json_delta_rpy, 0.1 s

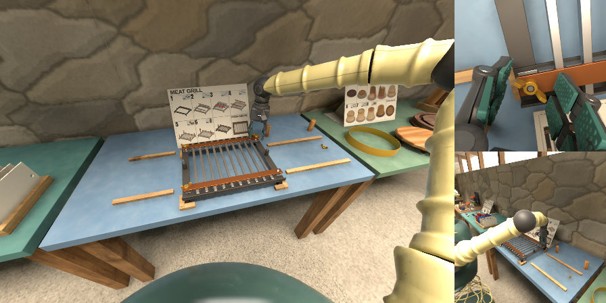R 781 -152 87, 0 0 -100, 26 96 0, 50. Base. Head 0 41. Camera 135 -1 522, 76 0 -65, 0 -100 0

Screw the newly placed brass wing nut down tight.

{"arm": {"position": {"x": 0.4, "y": 0.3, "z": -0.2}, "rotation": {"roll": 0.0, "pitch": 0.0, "yaw": 11.2}}}
